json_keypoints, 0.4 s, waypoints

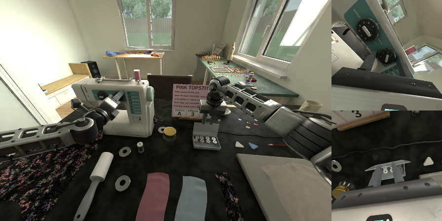R 590 -162 104, 9 0 -100, 1 -100 0, 29. L 550 273 241, 100 0 0, 0 -71 70, 58. Base. Head 6 34. Camera 128 9 478, 82 8 -57, 10 -99 0
{"right": {"points": [579.5, -162.1, 223.7, 589.6, -138.0, 104.1, 589.9, -186.7, 104.2]}, "left": {"points": [430.4, 273.2, 241.1, 550.3, 245.2, 268.6, 550.5, 300.3, 213.9]}, "base": [0.0, 0.0, 0.000], "head": [0.100, 0.601]}

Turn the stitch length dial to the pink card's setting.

{"right": {"points": [537.4, -162.6, 219.4, 572.1, -143.3, 104.5, 572.3, -182.2, 104.6]}, "left": {"points": [431.4, 273.2, 241.1, 551.3, 250.4, 263.5, 551.5, 295.4, 218.9]}, "base": [0.1, 0.0, 0.000], "head": [0.100, 0.599]}
